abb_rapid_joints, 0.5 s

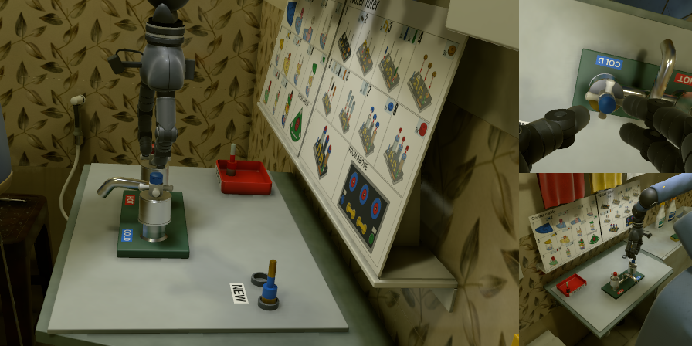R joints 142 31 -119 129 -60 35 71, 549 -90 184, -2 4 -100, -43 90 4, 30, tips 0 -27 176, 15 26 178, -15 26 178. Torso joints 506. Camera 816 -1072 510, -9 94 -33, 99 13 10
MoveAbsJ [141.8,30.6,-119.1,129.2,-59.8,34.6,71.0], vmax, fine, tool0;
g_MoveTo 30.2;
Set_thumb [0.0,-27.0,176.5];
Set_index [15.2,25.7,177.9];
Set_middle [-15.2,25.7,178.2];
Set_torso [505.8];

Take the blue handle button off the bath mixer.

MoveAbsJ [139.6,29.6,-121.3,130.0,-57.6,31.4,58.7], vmax, fine, tool0;
g_MoveTo 21.3;
Set_thumb [0.0,-22.0,176.5];
Set_index [15.2,20.7,177.9];
Set_middle [-15.2,20.7,178.1];
